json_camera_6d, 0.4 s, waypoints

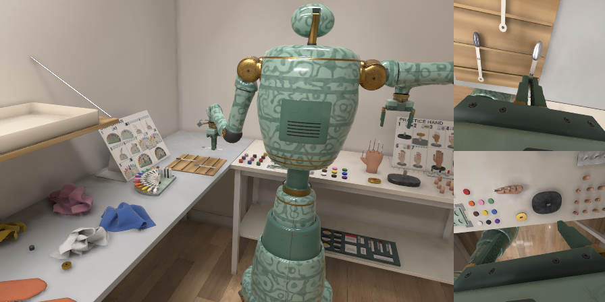R 822 -127 1551, -3 95 32, 97 10 -21, 110. L -74 -20 1812, -3 94 33, 35 -30 89, 7. Base. Camera 654, 2 -95 -32
{"right": {"position": [0.822, -0.127, 1.551], "rotation": [0.234, -0.309, 0.922, 0.972, 0.099, -0.213], "gripper": 0.110}, "left": {"position": [-0.074, -0.020, 1.812], "rotation": [-0.937, -0.143, 0.319, 0.348, -0.304, 0.887], "gripper": 0.007}, "base": [0.000, 0.000, 0.000]}

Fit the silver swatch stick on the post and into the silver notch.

{"right": {"position": [0.822, -0.127, 1.551], "rotation": [0.234, -0.309, 0.922, 0.972, 0.099, -0.213], "gripper": 0.110}, "left": {"position": [-0.134, -0.021, 1.721], "rotation": [-0.771, -0.237, 0.591, 0.636, -0.234, 0.735], "gripper": 0.004}, "base": [0.000, 0.000, -0.001]}
